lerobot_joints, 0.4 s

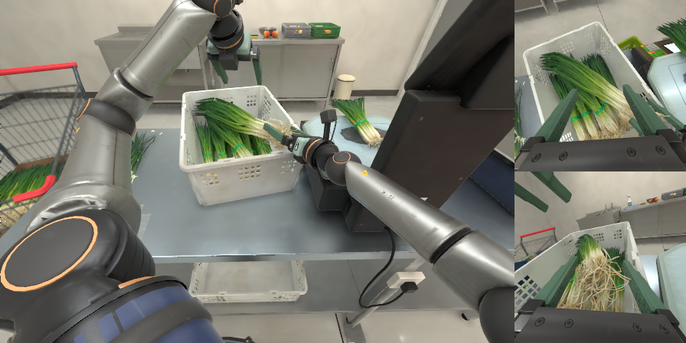R joints 83 -22 -94 45 -25 4 -49, 515 365 190, 33 94 -12, 88 -35 -32, 79. L joints 91 70 -51 102 60 -107 -129, 478 476 306, 56 36 -75, 56 -83 2, 80. Torso joints 303. Camera 100 59 481, 54 52 -66, 69 -72 0
{"right_j1.pos": 83.2, "right_j2.pos": -22.2, "right_j3.pos": -94.2, "right_j4.pos": 44.7, "right_j5.pos": -25.3, "right_j6.pos": 3.8, "right_j7.pos": -49.3, "right_grip.pos": 99, "left_j1.pos": 91.0, "left_j2.pos": 70.5, "left_j3.pos": -50.6, "left_j4.pos": 102.3, "left_j5.pos": 60.3, "left_j6.pos": -106.7, "left_j7.pos": -129.4, "left_grip.pos": 100, "t1.pos": 302.9}

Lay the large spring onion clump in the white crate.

{"right_j1.pos": 84.1, "right_j2.pos": -18.9, "right_j3.pos": -94.5, "right_j4.pos": 49.5, "right_j5.pos": -30.5, "right_j6.pos": 2.7, "right_j7.pos": -55.0, "right_grip.pos": 99, "left_j1.pos": 91.0, "left_j2.pos": 70.4, "left_j3.pos": -50.6, "left_j4.pos": 102.3, "left_j5.pos": 60.3, "left_j6.pos": -106.7, "left_j7.pos": -129.4, "left_grip.pos": 100, "t1.pos": 302.9}
